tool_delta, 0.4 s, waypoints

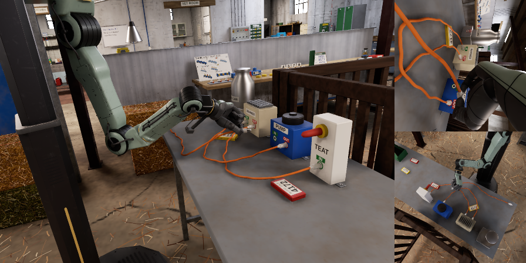R 147 349 914, 76 64 -13, 18 -1 98, 4, tips 21 39 128, 24 70 131, 8 54 75, -13 52 67. Base. Camera 482, -3 34 94, 100 9 0

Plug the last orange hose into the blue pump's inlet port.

R486601579460501465496t502516492i503484490m500500500r500500500 B500500500
